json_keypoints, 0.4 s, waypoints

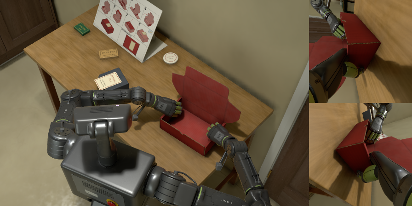R 456 -278 33, 55 -2 -83, 24 96 14, 15, tips 15 41 121, 21 71 124, 4 70 125, -13 70 121, -27 73 109. L 521 -38 29, 67 -16 -72, 23 97 -1, 7, tips 15 -42 123, 21 -65 124, 4 -63 124, -12 -64 121, -27 -67 109. Base. Camera -481 -414 1497, 54 26 -80, 41 -91 -1
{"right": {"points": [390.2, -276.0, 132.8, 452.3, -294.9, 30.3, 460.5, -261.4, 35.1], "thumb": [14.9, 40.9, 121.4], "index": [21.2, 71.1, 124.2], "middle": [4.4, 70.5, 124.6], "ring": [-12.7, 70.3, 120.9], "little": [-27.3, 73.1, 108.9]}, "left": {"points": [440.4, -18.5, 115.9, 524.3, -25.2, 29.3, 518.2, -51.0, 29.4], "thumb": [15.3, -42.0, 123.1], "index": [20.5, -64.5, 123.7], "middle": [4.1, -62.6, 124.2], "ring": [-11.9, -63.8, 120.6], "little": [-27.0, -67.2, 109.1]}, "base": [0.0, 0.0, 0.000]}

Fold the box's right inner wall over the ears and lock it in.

{"right": {"points": [391.0, -274.4, 134.7, 455.0, -285.1, 33.2, 459.8, -265.9, 36.2], "thumb": [20.9, 75.4, 102.4], "index": [20.4, 54.1, 120.8], "middle": [4.5, 54.1, 120.2], "ring": [-11.7, 64.2, 119.7], "little": [-27.2, 68.9, 109.0]}, "left": {"points": [441.8, -18.8, 108.2, 525.0, -27.7, 21.7, 520.5, -47.2, 21.7], "thumb": [15.7, -50.0, 119.9], "index": [21.0, -64.8, 123.5], "middle": [3.8, -59.4, 123.2], "ring": [-12.9, -63.9, 120.6], "little": [-27.0, -67.0, 109.1]}, "base": [0.2, 0.0, 0.001]}
